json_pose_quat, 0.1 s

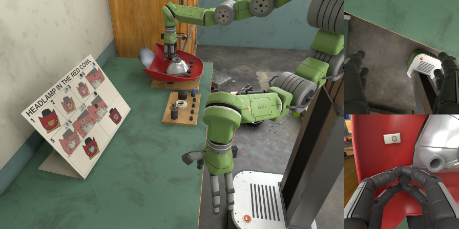R 641 -408 56, 1 0 -100, 6 100 0, 0, tips 19 -4 144, 18 5 145, -18 5 145, -18 -3 145. L 361 506 126, 0 0 -100, 36 -93 0, 126, tips 18 74 147, 18 -74 147, -18 -74 147, -18 74 147. Base. Camera 386 979 730, 14 -78 -61, -99 -17 -2
{"right": {"position": [0.641, -0.408, 0.056], "rotation": [0.003, 0.031, 1.000, 0.002], "gripper": 0.000, "thumb": [0.019, -0.004, 0.144], "index": [0.018, 0.005, 0.145], "middle": [-0.018, 0.005, 0.145], "ring": [-0.018, -0.003, 0.145]}, "left": {"position": [0.361, 0.506, 0.126], "rotation": [0.001, -0.983, -0.181, -0.002], "gripper": 0.126, "thumb": [0.018, 0.074, 0.147], "index": [0.018, -0.074, 0.147], "middle": [-0.018, -0.074, 0.147], "ring": [-0.018, 0.074, 0.147]}, "base": [0.000, 0.000, 0.000]}

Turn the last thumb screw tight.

{"right": {"position": [0.643, -0.407, 0.056], "rotation": [0.004, 0.028, 1.000, 0.002], "gripper": 0.020, "thumb": [0.019, -0.022, 0.146], "index": [0.018, 0.021, 0.146], "middle": [-0.018, 0.022, 0.146], "ring": [-0.018, -0.022, 0.147]}, "left": {"position": [0.362, 0.506, 0.126], "rotation": [0.000, -0.983, -0.181, -0.001]}}
